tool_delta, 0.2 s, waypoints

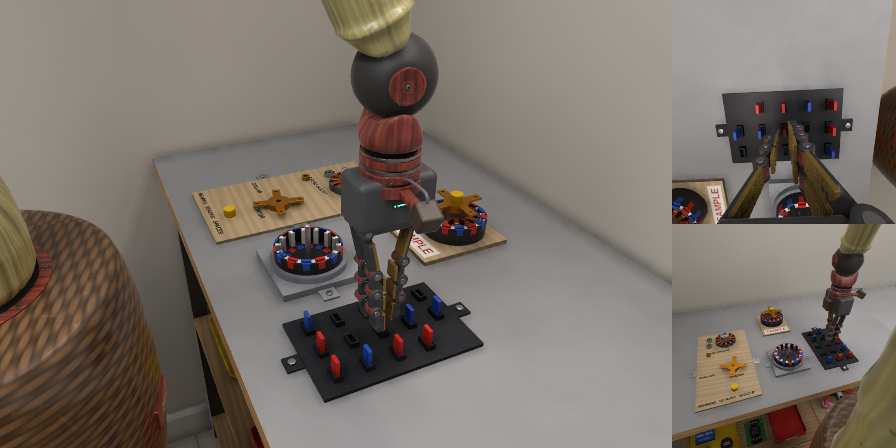R 52 425 522, -1 100 0, -91 -1 -41, 14. Camera 471, 0 51 86, 100 1 0

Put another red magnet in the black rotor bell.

R500499506501501500486
